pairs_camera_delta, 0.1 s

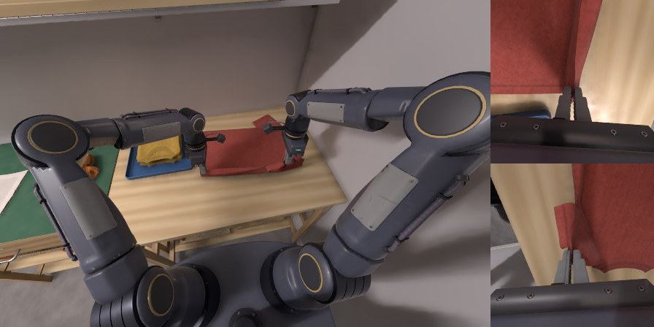R 156 -15 671, 1 65 76, -9 -76 65, 4. L -165 26 729, 2 71 71, 9 70 -71, 5. Base. Head -9 54. Camera 1452, 0 -58 -81

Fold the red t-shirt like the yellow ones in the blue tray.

R: position x=+0 y=-2 z=+2 rotation rx=-0.5 ry=+0.0 rz=+0.0 grip=+3 | L: position x=+0 y=-1 z=+2 rotation rx=-0.5 ry=+0.0 rz=+0.0 grip=+2 | base forward=+0 left=+0 turn_left=+0.0 | head pan=-0.2 tilt=-0.2
